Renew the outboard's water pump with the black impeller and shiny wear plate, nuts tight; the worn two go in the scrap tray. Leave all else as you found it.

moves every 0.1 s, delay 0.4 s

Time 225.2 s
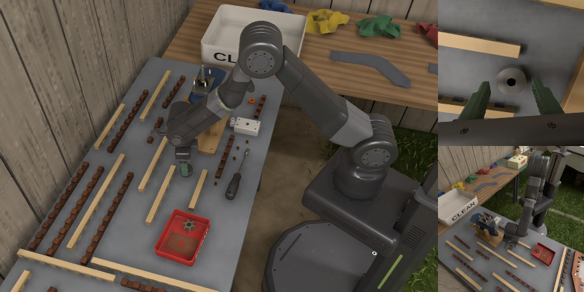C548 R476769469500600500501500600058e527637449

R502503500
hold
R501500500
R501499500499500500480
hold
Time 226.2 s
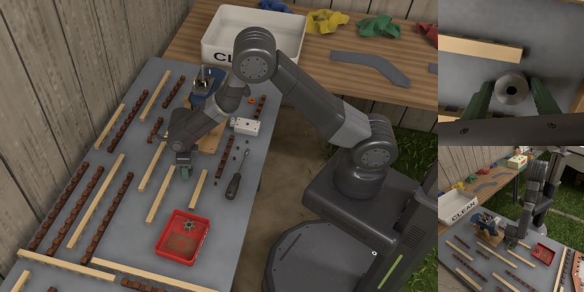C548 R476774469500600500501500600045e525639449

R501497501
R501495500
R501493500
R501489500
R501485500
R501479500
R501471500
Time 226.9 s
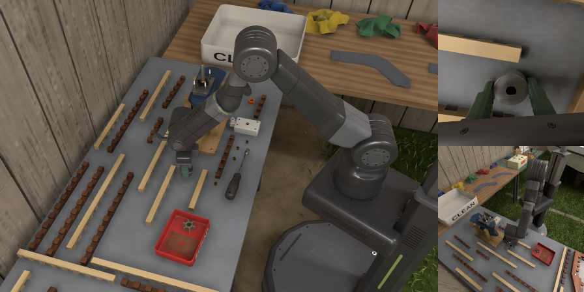C548 R476773469500600500501500600045e526639449

R501458500500501500500
R501447501500503499500
R502441504500506499500
R503440509500512500500
R506441516500523500500
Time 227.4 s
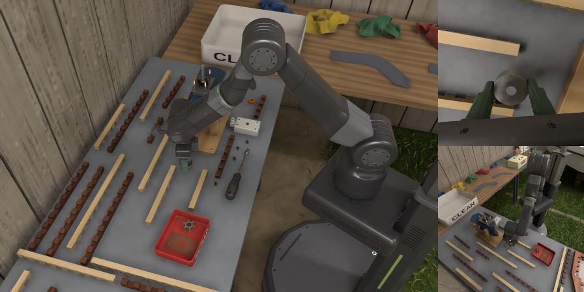C548 R476763469500600500501500600045e531632449

R507444523500532500500
R509449531500537500500
R511453537500538500500
R513457542500537500500
R514460545500537500500
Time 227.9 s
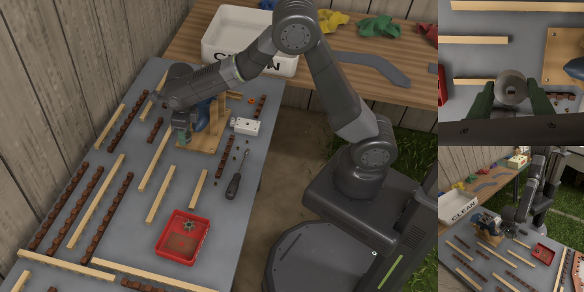C548 R478729474500600500529500596045e551616450

R514462546500537500500
R514463547500537499500
R514464546501536499500
R514468543501534500500
R511480533500529500500
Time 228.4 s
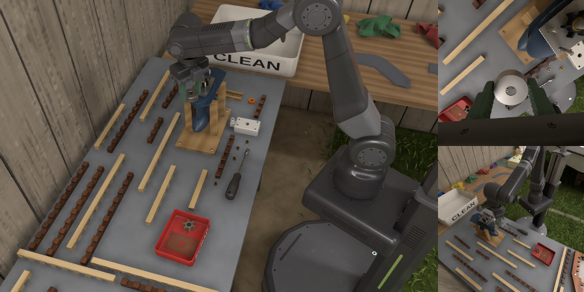C548 R483705497499600499585501553045e560611458

R507494522500524500500
R503507512501519500500
R503514506501515500500
R502514502500509500500
R501509500
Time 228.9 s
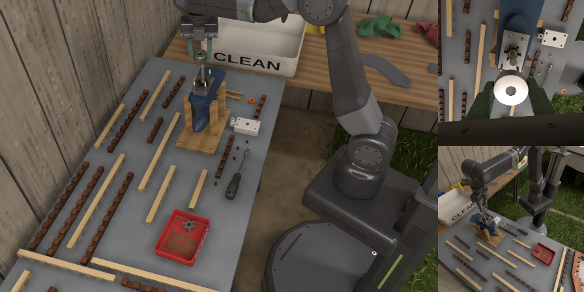C548 R490690519500600499600500492045e562612466

hold
R501500499
hold
hold
R501505499
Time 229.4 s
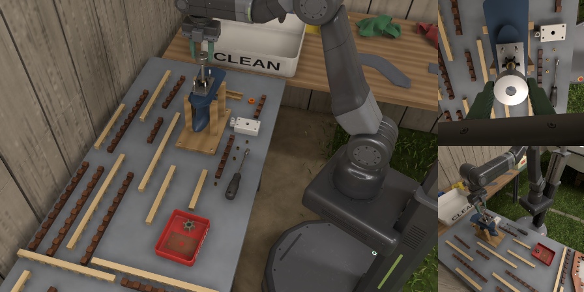C548 R490696522500600500596500473045e561613467

R501512499
R501514500
R501515500
R501522499
R501529499
R501528500
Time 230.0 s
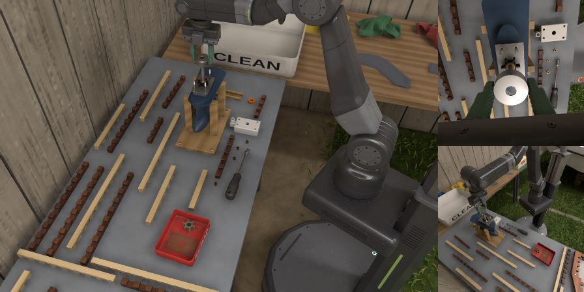C548 R490699522500600500596500474045e560613468

R501522500
R501516500
R501511499
R501505499
hold
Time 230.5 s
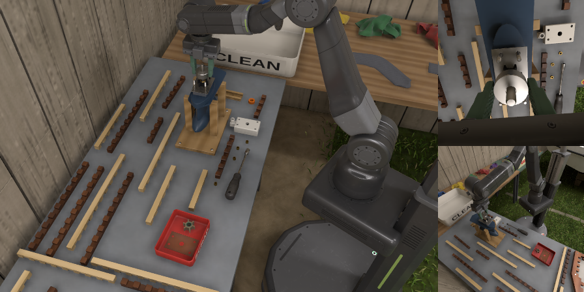C548 R490713522500600500596500474045e556616470

R501499500
hold
R501500500
R501505500
R501509500
R501506499
hold
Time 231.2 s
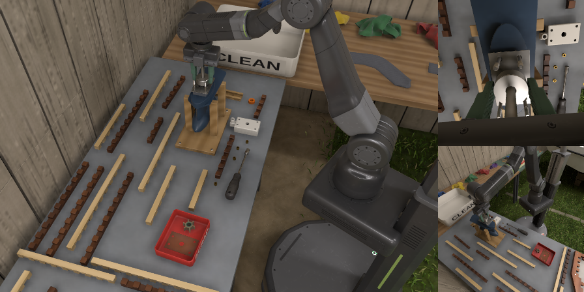C548 R490717522500600500596500474045e555617470

hold
hold
R501499500500500500512
hold
hold
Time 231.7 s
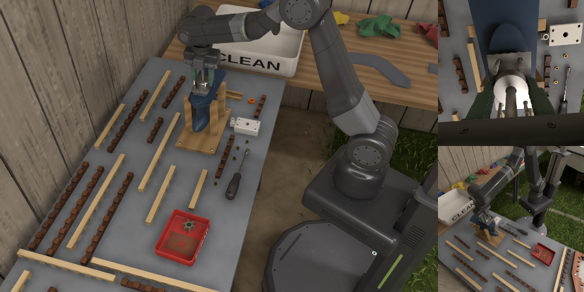C548 R490720522500600500596500474045e554618471

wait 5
R501495500
R501490500
R501484500
R501479499
R501471499
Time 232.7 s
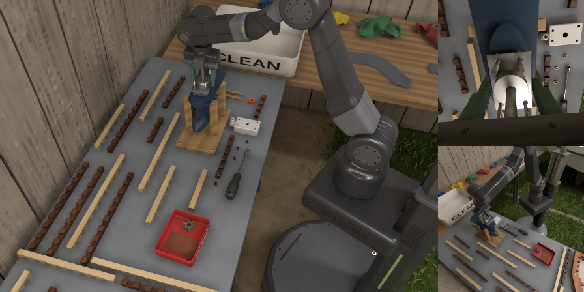C548 R490720522500600500596500474057e554617471

R501465500500499500512
R505464500500490500500
R511468500500479500500
R524478499500474500500
R537490499500472500500
